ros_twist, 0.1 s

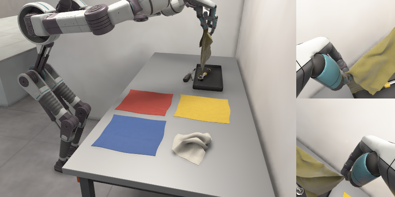R 1018 -78 1211, 12 2 -99, 98 18 13, 0, tips 12 56 149, 27 61 153, 9 56 79. L 1035 181 1124, 10 -2 -99, -98 17 -10, 0, tips 23 -49 152, 26 -68 153, 9 -56 78. Base. Camera 1040 -1446 1435, -22 87 -44, 97 24 0

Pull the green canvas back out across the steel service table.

right_twist: {linear: {x: -0.071, y: 0.009, z: 0.006}, angular: {x: 0.00, y: 0.00, z: 0.00}}
right_gripper: {position: 0.000}
right_thumb: {thumb_x: 0.000, thumb_y: 0.000, thumb_z: 0.000}
right_index: {index_x: 0.000, index_y: 0.000, index_z: 0.000}
right_middle: {middle_x: 0.000, middle_y: 0.000, middle_z: 0.000}
left_twist: {linear: {x: -0.074, y: 0.009, z: 0.001}, angular: {x: 0.05, y: 0.03, z: 0.01}}
left_gripper: {position: 0.000}
left_thumb: {thumb_x: 0.000, thumb_y: 0.000, thumb_z: 0.000}
left_index: {index_x: 0.000, index_y: 0.000, index_z: 0.000}
left_middle: {middle_x: 0.000, middle_y: 0.000, middle_z: 0.000}
cmd_vel: {linear: {x: 0.000, y: 0.000}, angular: {z: 0.00}}
